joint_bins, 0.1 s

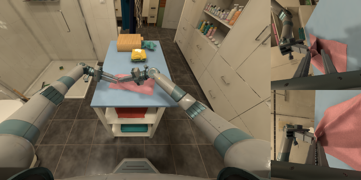R joints 45 15 -48 77 -91 50 39, 699 110 79, 17 90 -40, -11 -38 -92, 3. L joints 58 27 -56 41 129 -86 -11, 711 152 63, -13 -93 -34, 5 34 -94, 35. Torso joints 767. Base. Head 0 50. Camera 134 1 638, 64 0 -77, 0 -100 0

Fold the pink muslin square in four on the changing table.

124 126 134 125 138 128 117 8 128 126 130 124 131 125 125 67 128 128 128 128 128 128
